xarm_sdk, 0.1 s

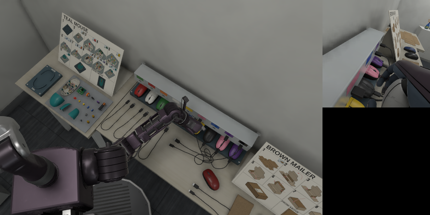R 289 -533 154, 28 -30 -91, -74 -67 0, 16, tips 14 19 91, 14 59 92, 5 37 62, -8 34 55, -18 33 50. Base. Camera -133 -266 1293, 43 -9 -90, -17 -99 2
arm.set_servo_cartesian([289.1, -532.5, 153.7, -179.8, -24.1, -48.2])
arm.set_gripper_position(167)
arm.move_thumb(13.8, 19.2, 90.8)
arm.move_index(14.0, 58.7, 91.5)
arm.move_middle(5.0, 36.5, 62.2)
arm.move_ring(-8.4, 33.8, 55.1)
arm.move_little(-18.2, 32.7, 49.6)
base.move(0.0, 0.0, 0.0)

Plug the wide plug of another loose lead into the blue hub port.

arm.set_servo_cartesian([284.8, -511.1, 157.0, -179.8, -24.1, -36.8])
arm.set_gripper_position(152)
arm.move_thumb(13.8, 19.9, 90.8)
arm.move_index(13.8, 58.4, 91.6)
arm.move_middle(5.0, 36.3, 62.8)
arm.move_ring(-8.4, 33.8, 55.3)
arm.move_little(-17.6, 32.4, 49.1)
